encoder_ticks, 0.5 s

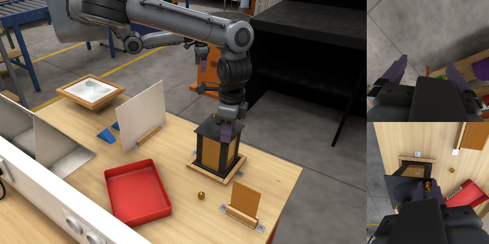R joints -21 108 1 93 -68 15 133, 379 -605 174, 0 0 -100, -55 -83 0, 19. L joints 22 -1 -4 80 3 -102 2, 556 213 2, 0 0 -100, 0 -100 0, 94. Torso joints 464. Base. Camera 106 -1183 684, 20 78 -59, 97 -25 -1
1805,3272,2063,3101,1272,2224,3557,19,2302,2035,1999,2957,2079,884,2068,94,464,0,0,2048

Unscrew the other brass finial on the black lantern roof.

1805,3352,1972,3120,1381,2284,2881,13,2302,2035,1999,2957,2079,884,2068,94,463,0,0,2048
